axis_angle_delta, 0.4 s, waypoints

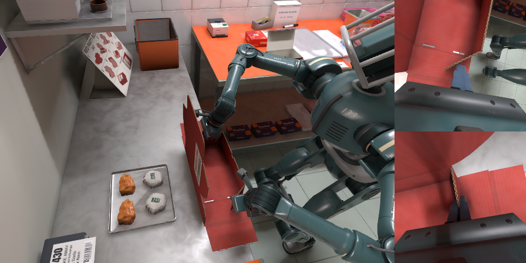R 571 -124 835, 42 -2 -91, 1 -100 3, 3. L 495 178 852, 1 -46 -89, -100 -2 0, 0. Base. Camera 744 533 1588, -17 -68 -71, -98 21 3

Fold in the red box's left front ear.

right position: -0.3 0.2 -1.6; rotation: -0.90 0.14 0.42 1.7; gripper: 0.0
left position: 2.4 -5.4 -0.1; rotation: 0.04 0.01 -1.00 6.3
base: 0.0 0.0 0.0
